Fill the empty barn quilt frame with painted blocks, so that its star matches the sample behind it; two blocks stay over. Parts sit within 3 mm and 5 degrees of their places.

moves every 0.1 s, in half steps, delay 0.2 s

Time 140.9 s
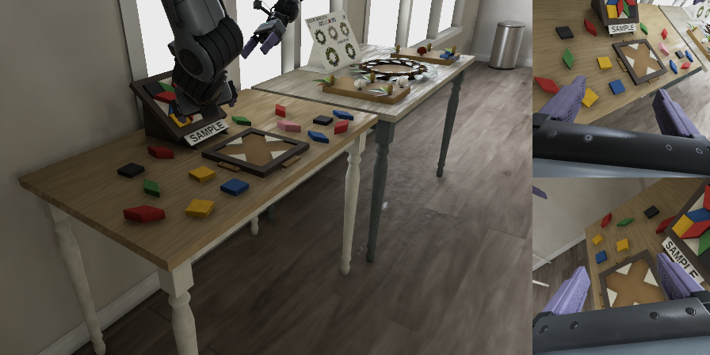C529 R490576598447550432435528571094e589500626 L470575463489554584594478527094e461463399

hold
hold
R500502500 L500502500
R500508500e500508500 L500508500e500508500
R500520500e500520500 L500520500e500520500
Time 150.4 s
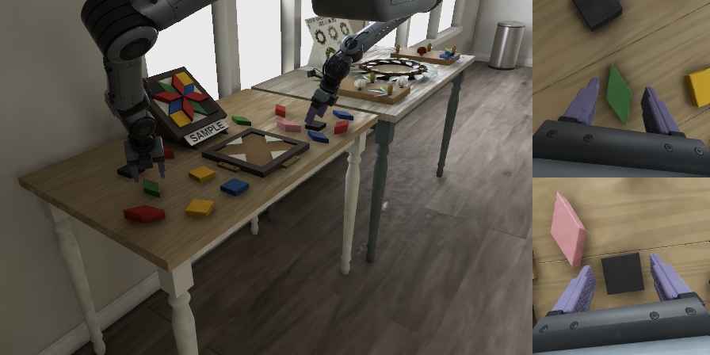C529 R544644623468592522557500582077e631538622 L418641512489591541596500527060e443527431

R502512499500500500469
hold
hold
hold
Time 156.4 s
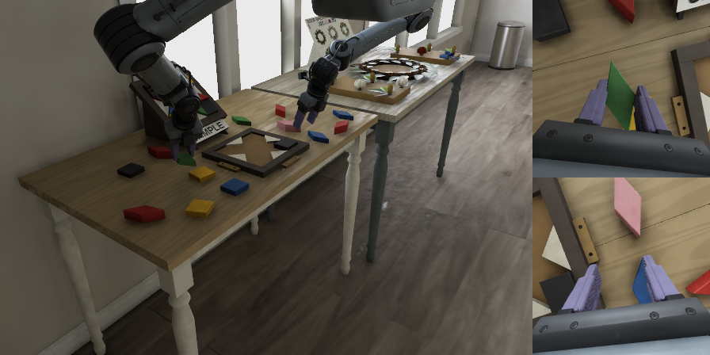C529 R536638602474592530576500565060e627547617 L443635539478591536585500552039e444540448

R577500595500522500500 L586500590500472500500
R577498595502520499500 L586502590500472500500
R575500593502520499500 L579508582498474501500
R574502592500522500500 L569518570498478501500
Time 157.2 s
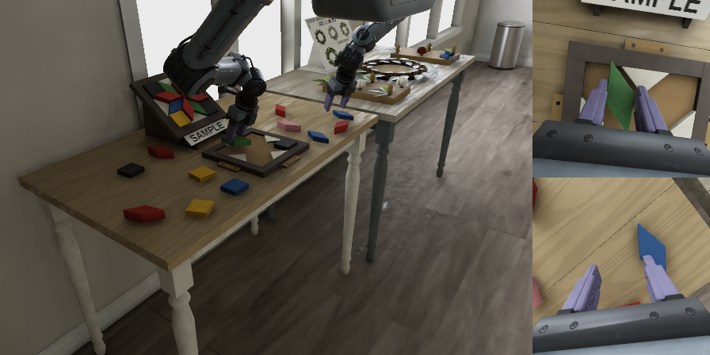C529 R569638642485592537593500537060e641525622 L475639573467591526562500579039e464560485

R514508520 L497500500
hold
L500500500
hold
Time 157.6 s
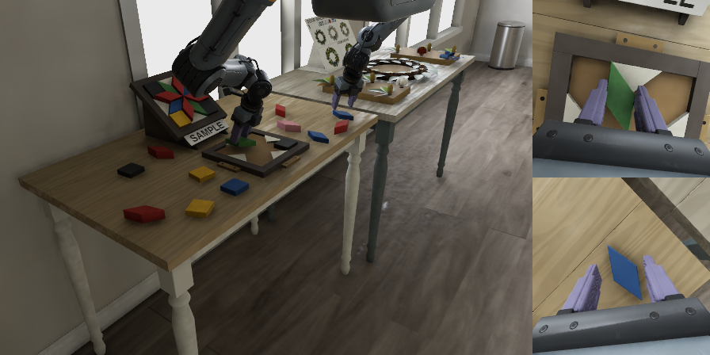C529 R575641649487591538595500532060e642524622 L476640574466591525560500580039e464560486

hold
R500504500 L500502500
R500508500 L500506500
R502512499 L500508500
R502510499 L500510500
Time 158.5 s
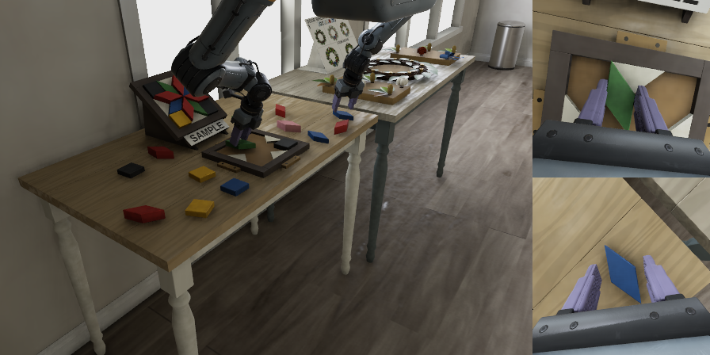C529 R575643649487591538595500532060e641526622 L476643574466591525560500580039e464560487

R500510500
R500512500
R502510499
hold
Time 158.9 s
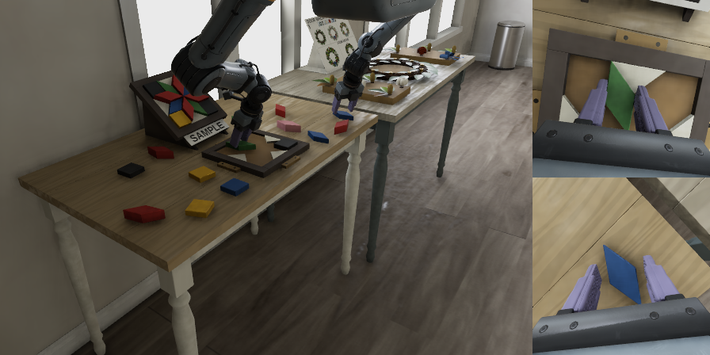C529 R575646649487591538595500532060e641528621 L477644574467591526560500580039e464560487

hold
hold
R500500500500500500470 L500502500500500500515
L500502500500500500510
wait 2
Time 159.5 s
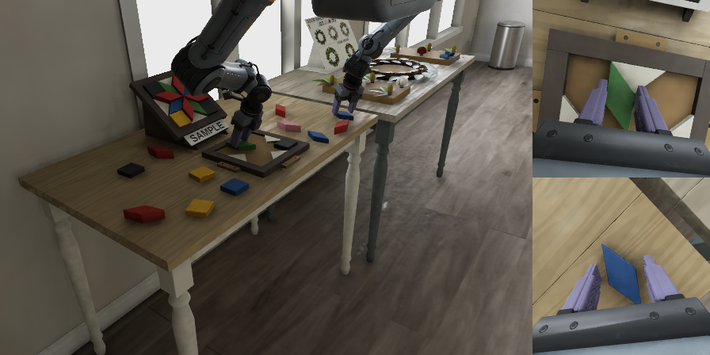C529 R575647649487591538595500532060e641528621 L477644574466591526561500580039e464560487

hold
hold
R500494500 L500492500
R500478500 L500478500
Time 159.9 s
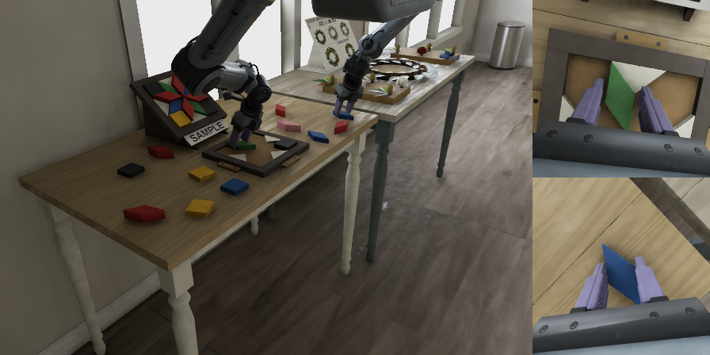C529 R575647649487591538595500532039e641528621 L476644574467591526560500580049e464560487

R495462497500498500500 L499468493
R484458487499492498500 L496470480500498500500
R471462472499482498500 L488482458498494501528
R456466456500470500500 L482492432499492498500
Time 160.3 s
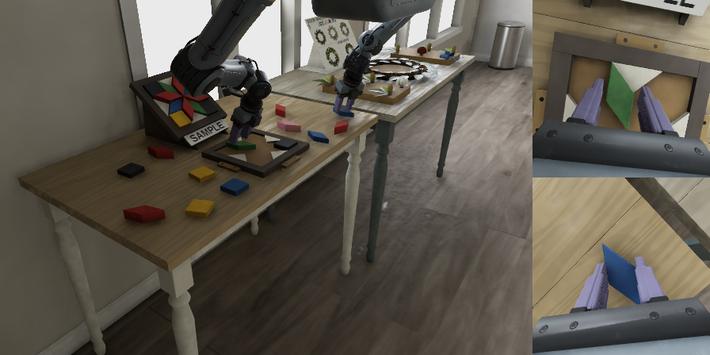C529 R574641649486591538594500533039e642524622 L477639573467591526560499580049e463560483

R443476444500462500500 L478498411499490498500
R432488431500456500500 L472502395499486498500
R426498424500450500500 L470502389499486498500
R425500422500450500500 L472502385499486498500
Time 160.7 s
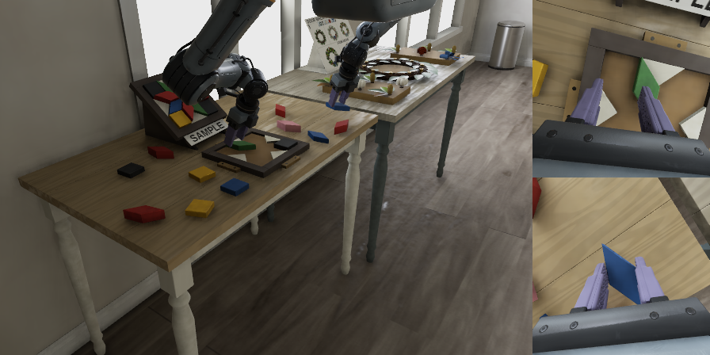C529 R564635638478592534583500555039e641524623 L472637557466591523555500584065e460560467

R424500425498450501500 L472502385499486498500
R427500425498450501500 L472502385499486498500
R426500424500450500500 L472502385499486498500
R426500421500450500500 L472502385499486498500
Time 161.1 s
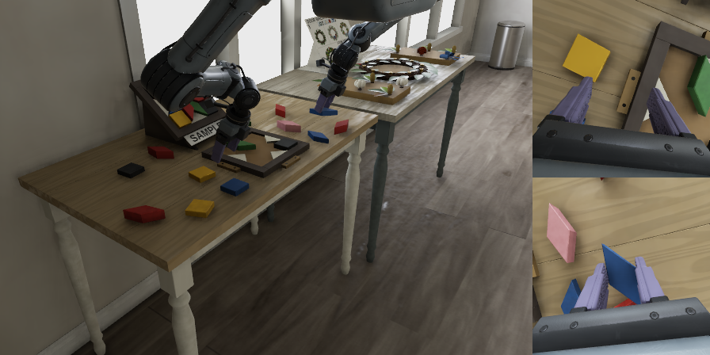C529 R547635622467592523557500582039e636533622 L466637532464592519545500589077e454553446

R427500422498450501500 L470500387499486498500
R429500424498450501500 L472500388499486498500
R429500424500450500500 L474504391499486498500
R430500423500450500500 L476508400499488498500
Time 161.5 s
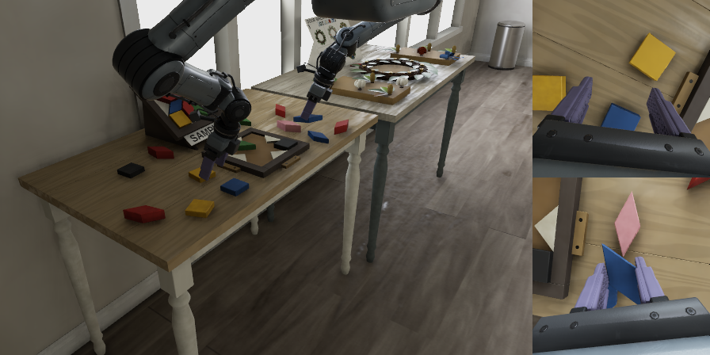C529 R531635604461592508521500598039e626542621 L460637507464592514535500594077e451539427

R430500423500450500500 L479512416500490497500
R432500424500450500500 L484516440502492499500
R432500424500450500500 L490516464
R432498424500450500500 L497508484500498500500
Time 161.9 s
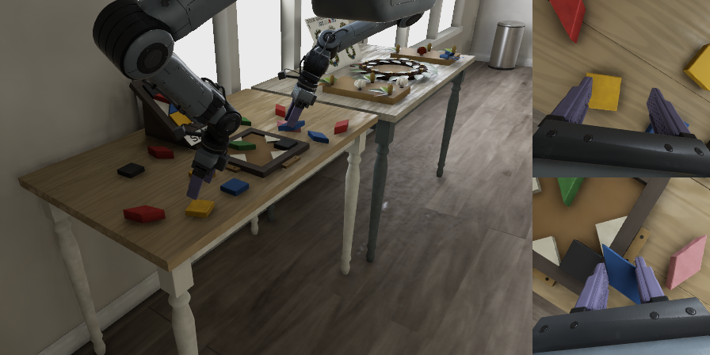C529 R515635587460591493483500599039e610551620 L455639486464593510527500596077e452529416

R432498424499450498500
R432500424499450498500
R436502426500452500500 L498500501
R442506434500456500500
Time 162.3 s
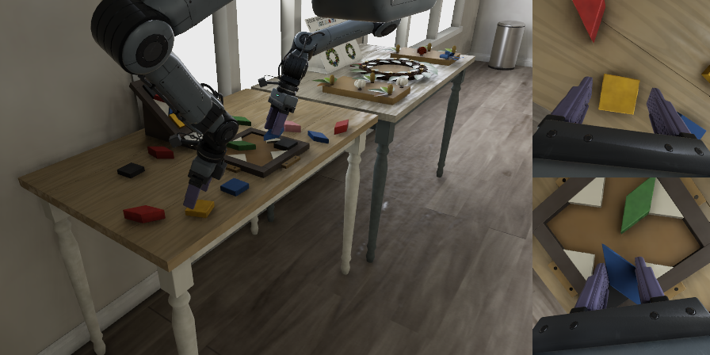C529 R500635570466592479447500585039e588556616 L454641483464593510525500597077e453528416

R451510444500464500500
R464512460500474500500
R479512475500484500500
R492506491
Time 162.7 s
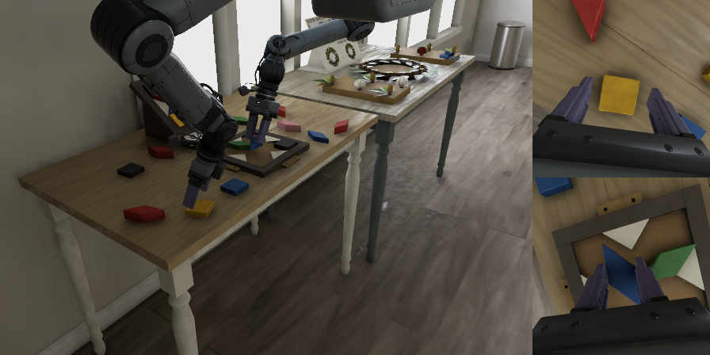C529 R488636557474592469424500565039e571557610 L454641483464593510525500597077e453528416

R499502498498498501500
hold
hold
L500502500
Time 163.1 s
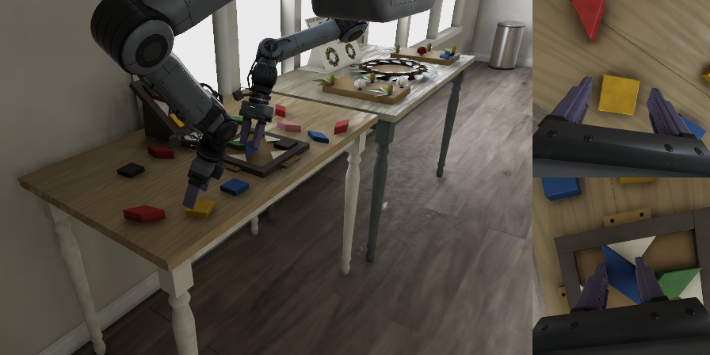C529 R487638555475591467420500560039e569557609 L454641483464593510525500597077e453528416

R501502502502500499500 L500506500
R503506500 L500508500
R500508500 L500508500
R499510498 L500508500
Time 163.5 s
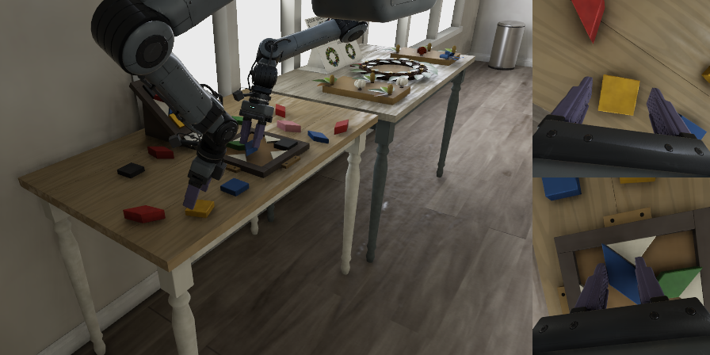C529 R487638555476592468420500560039e569557609 L454642483464593510525500597077e453529416

R500510500 L500510500
R500510500 L500510500
R500510500 L500510500
R500510500 L500508500
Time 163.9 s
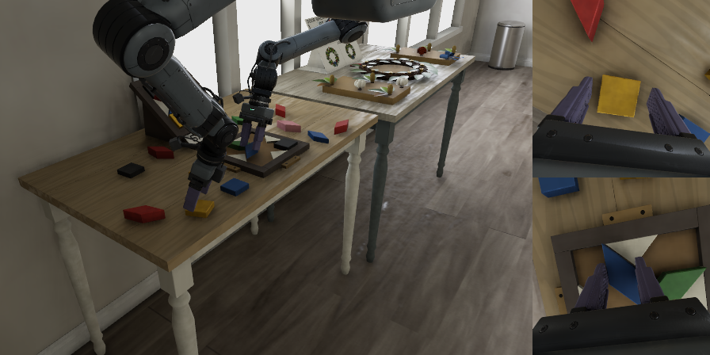C529 R487640555476592468420500560039e569558609 L454644483464593510525500597077e453530417

R500510500 L502508499
R500510500 L502510499
R500510500 L500510500
R500508500 L500506500
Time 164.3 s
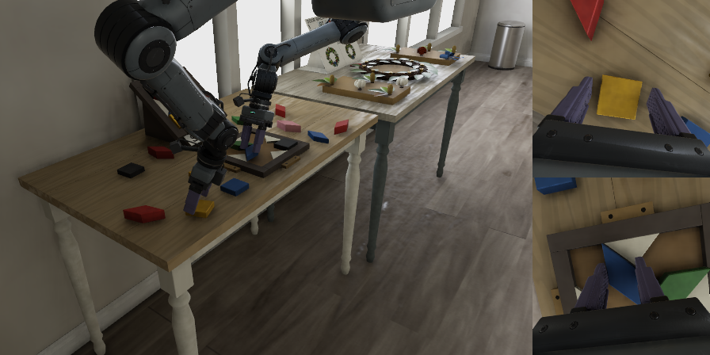C529 R487643555476592468420500560039e568558608 L454646483464593510525500597077e453531417

R500504500 L500502500
hold
hold
R500502500500500500514 L500500500500500500469
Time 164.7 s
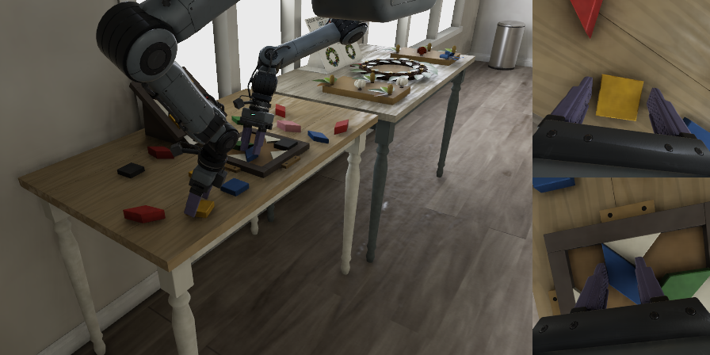C529 R487644555476591468420500560039e568558608 L454647483464593510525500597077e453532418

R500502500500500500510
hold
hold
hold
hold
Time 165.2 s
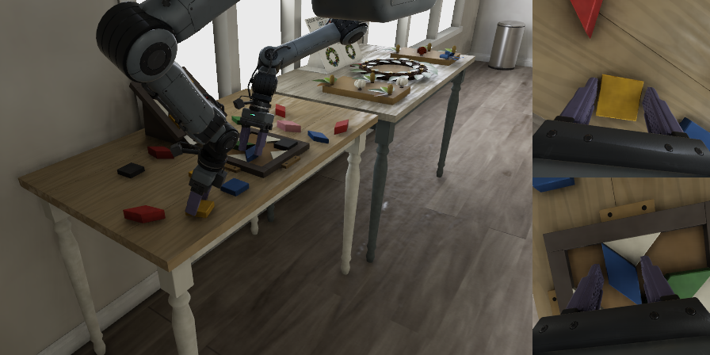C529 R487644555476591468420500560053e568559607 L454647483464593510525500597057e453532418

R500492500 L500494500
R500472500 L500478500
R500454500 L502464506
R500448500 L510458518500504500500
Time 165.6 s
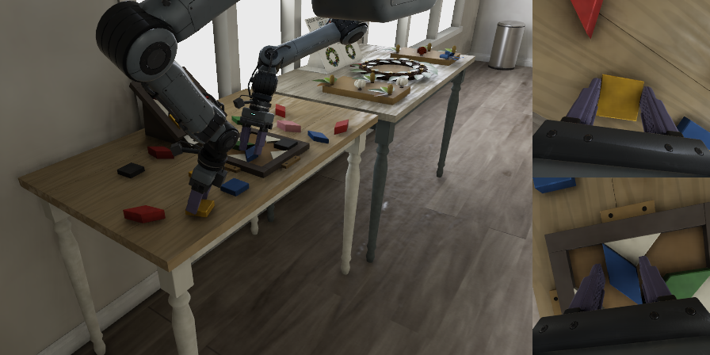C529 R487641555476591468420500560049e569558608 L454645483464593510525500597056e453531417

R504450502500502500500 L520460533500506500500
R509450505500506500500 L534466553500510500500
R516450507500510500511 L545476572500512500500
R526452515500516500500 L551488585498514501500
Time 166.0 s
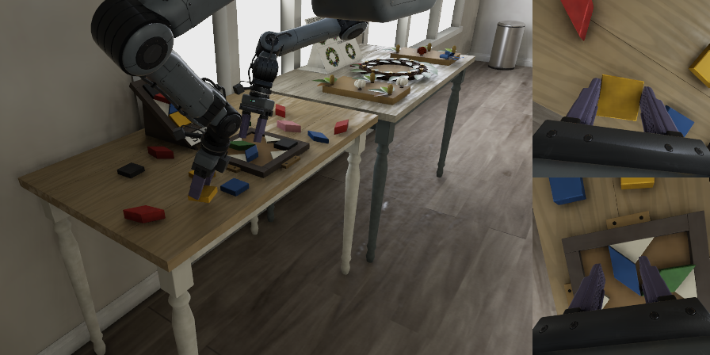C529 R488630555475591468422500562049e570555612 L458636490464593512530499595056e452530418

R535464517499522498500 L554498590498516501500
R542482522497526500500 L558502592500516500500
R542496525498528501500e566506510 L557500590500516500500e523574572
R537502529498528501500 L558500592499516498500e532574572
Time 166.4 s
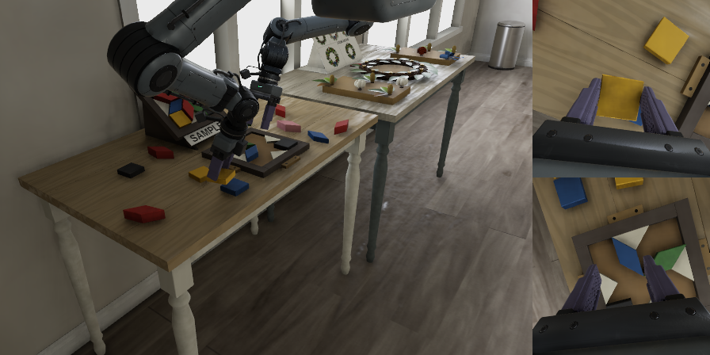C529 R495622559470591472432500574060e579554617 L470635510465593515541500591056e453545431

R530500532498528501500 L556500592500516500500e542572572
R525500539500530500500 L557500590500516500500e548566570
R520500543501530502500 L555502587500516500500
R513500549500528503500 L551508580500514500500
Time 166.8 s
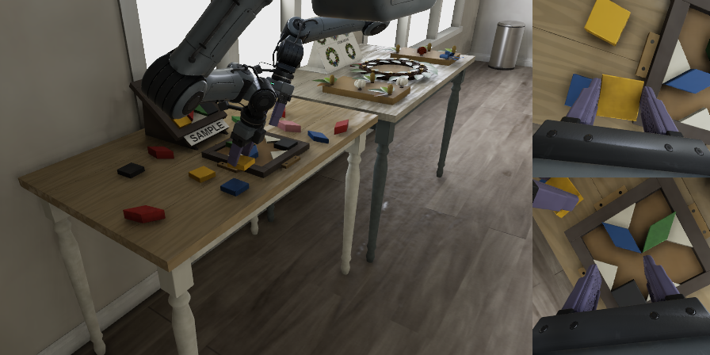C529 R502622566464591479450501587060e592554619 L483635530468593519552500585056e462560447

R505500556498528501500 L541510568500512500500
R494500562498530501500 L528512549500510500500
R487500568501530502500 L517510530
R478500573501528502500 L507506512
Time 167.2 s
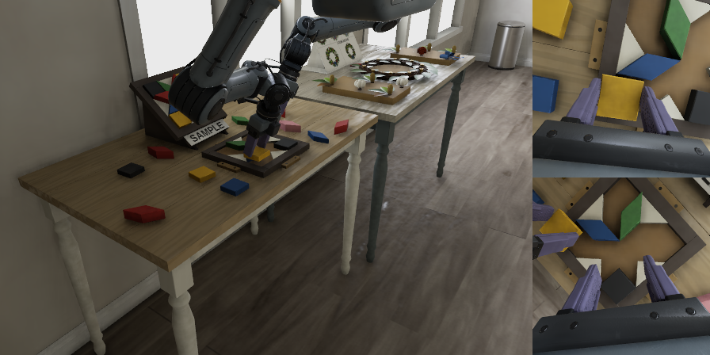C529 R503622578459590487471501596060e600551621 L492637545470593522560501580056e467566461

R471500581500528503500
R464500588500530503500
R456500594501530502500
R450500596500528500500
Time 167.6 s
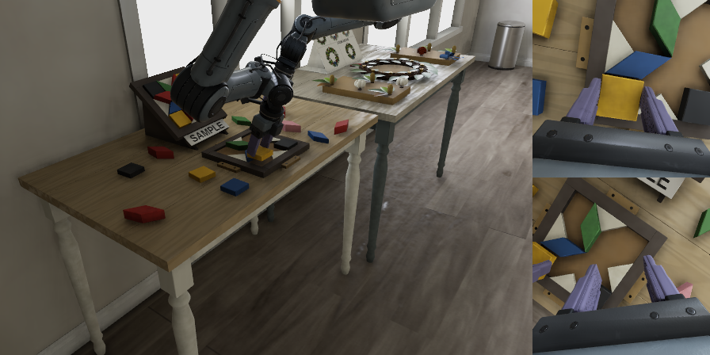C529 R497622596456590497493500600060e600550622 L493638546470593522560500580056e467566463

R444498601500528500500
R439498605501528502500
R439510605501528502500
R443542597501526502500
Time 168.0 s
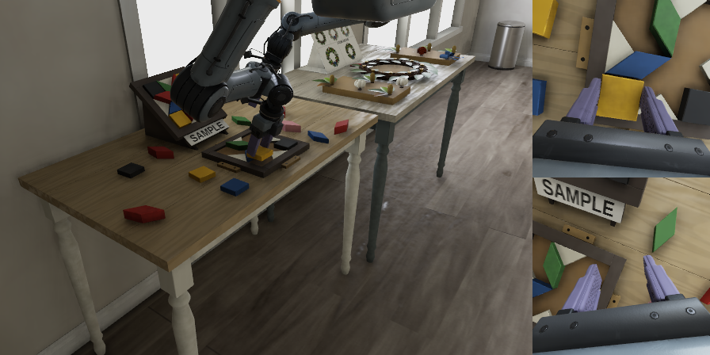C529 R485622618456589506514500599060e590548623 L493638546470593522560500580056e467566463

R451570582501522502500
R465586558501516502500
R478576536501510502500
R492542515
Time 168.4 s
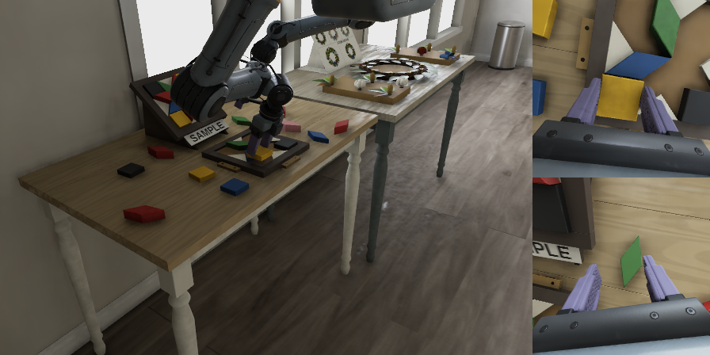C529 R474635636457589513531501595060e577550619 L493638546470593522560500580056e467566463

hold
R503502500
hold
R500502500 L500500500500502500500
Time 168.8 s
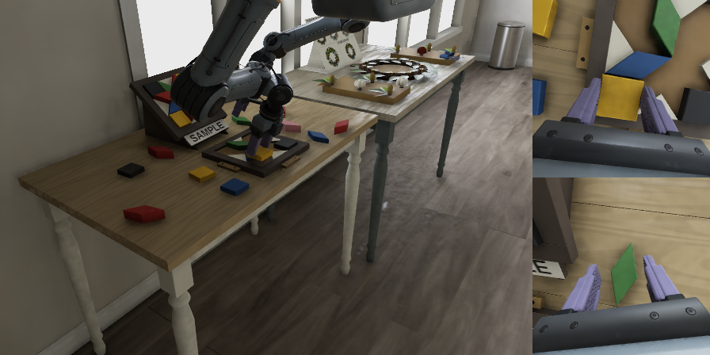C529 R473641639457589514532500595060e574551617 L493638546470593522560500580056e467566463

R500506500 L498502501
R500510500 L498506501
R500510500 L498508501
R500510500 L500510500
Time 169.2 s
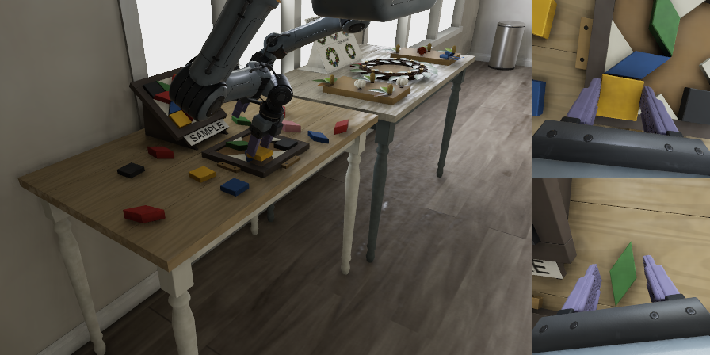C529 R473642639457589515532500595060e573552617 L493639546470593522561500579056e466565464

R500510500 L502512499
R502510499 L500512500
R499510498 L500512500
R500510500 L500510500
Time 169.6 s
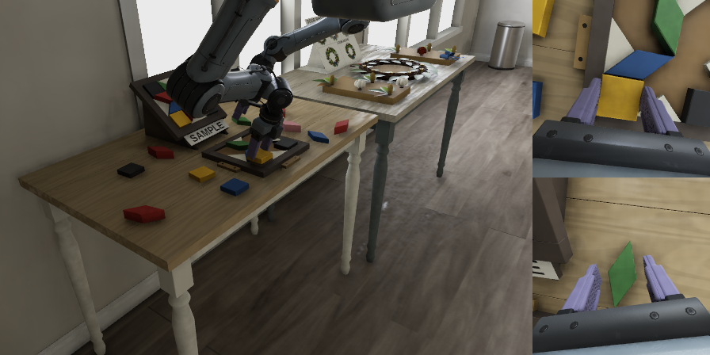C529 R474644639457589515532500595060e573552616 L493641546470593522561500579056e465564465

R500508500 L500510500
R500510500 L500512500
R500508500 L500508500
L500504500
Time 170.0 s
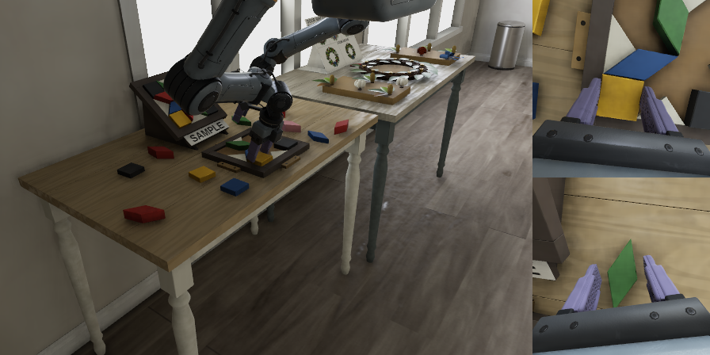C529 R473646639457589515532500595060e572553615 L493644546470593522561500579056e463563467

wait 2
R500500500500500500469 L500500500500500500514
L500500500500500500511
R500500500
hold
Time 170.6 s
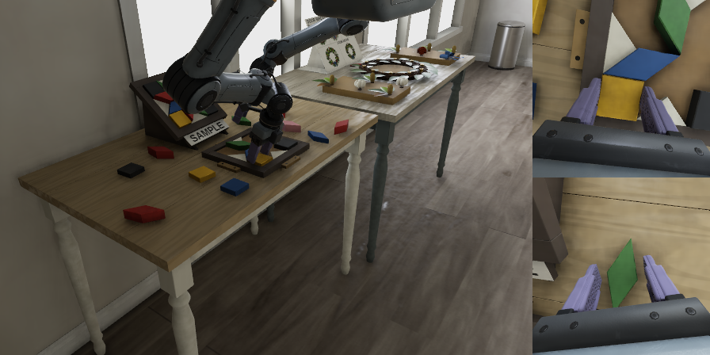C529 R473647639457589515532500595060e571553615 L493644546470593523561500579056e463563467

hold
hold
hold
hold
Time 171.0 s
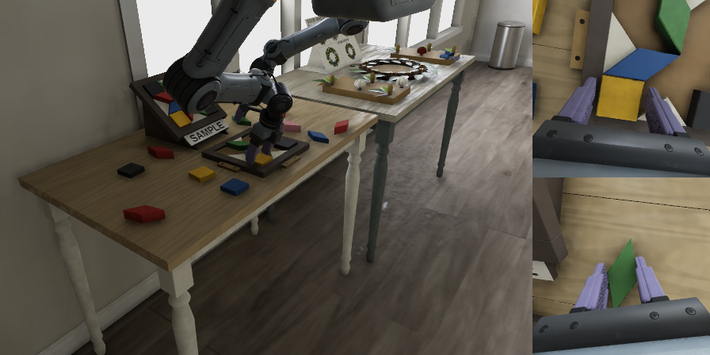C529 R473647639457589515532500595039e571553615 L493644546470593523561500579067e463563467

R500490500 L500492500
R500474500 L503474500
R505462493 L495468494
R513458478500498500500 L482474481500498500500
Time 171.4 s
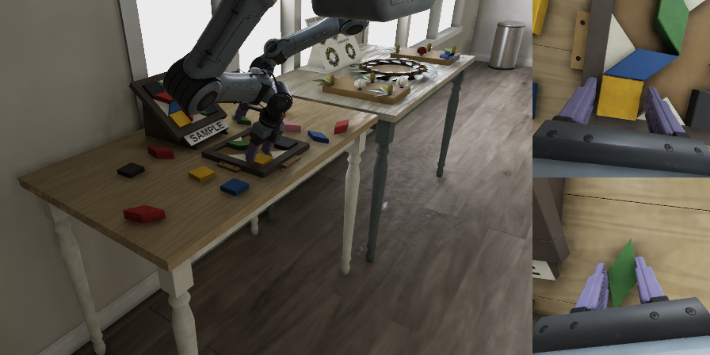C529 R473644638457589515532500595039e573552616 L493641546470593523561500579067e464564465

R524460454500492500500 L461484462500496500493
R533460431500488500500e559506511 L443492444500494500500
R545468413500486500500 L425498429501494502500
R550482401500486500500 L415502417501494502500
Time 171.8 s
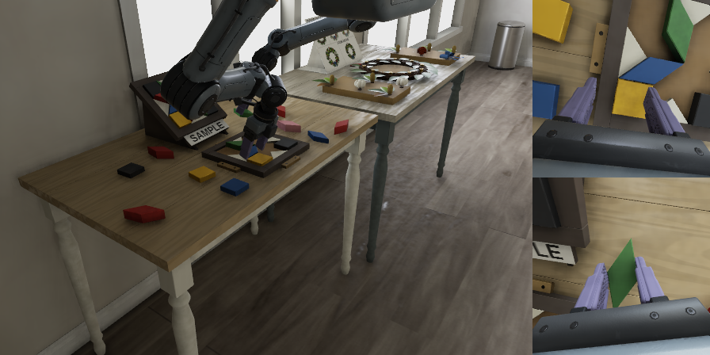C529 R479635629456589513527500596039e583552619 L485637539470593522559500581067e461561456

R550492398500484500500 L408500412500492500500
R548498398499482498500 L407500411500492500500
R544500400499482498500 L410500411501492502500
R538502405500482500500 L408500412501492502500
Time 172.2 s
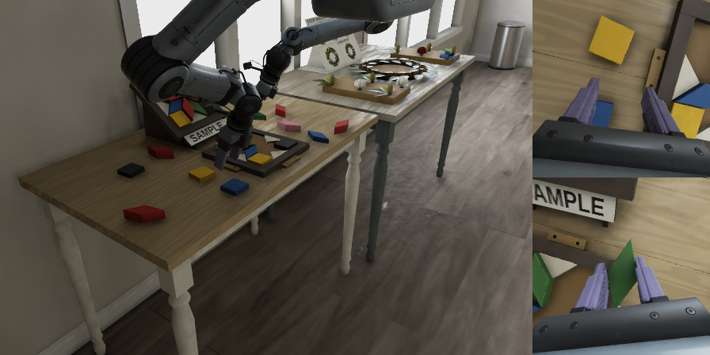C529 R490632607455589508516499599039e595553619 L466637520468592521554500584060e450544439

R534502409498484501500 L408500412501492502500
R529500413497484500500 L408500412501492502500
R524500417499482498500 L408500412500492500500
R520500421500482500500 L408500412500492500500
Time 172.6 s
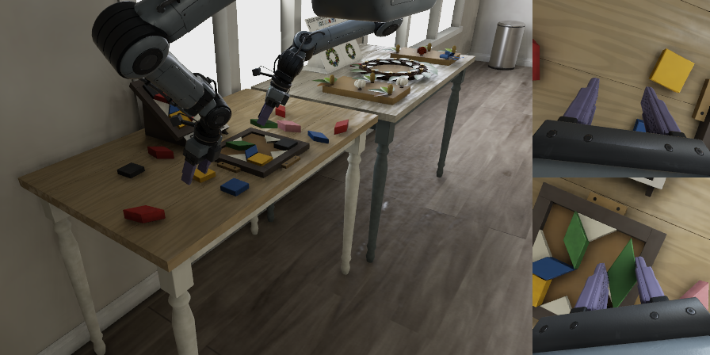C529 R497632587454589501503500600039e600555618 L446637501465592519549500587060e448529423

R517506426500484500500 L412502417501492502500
R516516435500486500500 L423510424501494502500
R512524449500488500500 L437514438501496502500
R507526465500492500500 L456516456500496500500
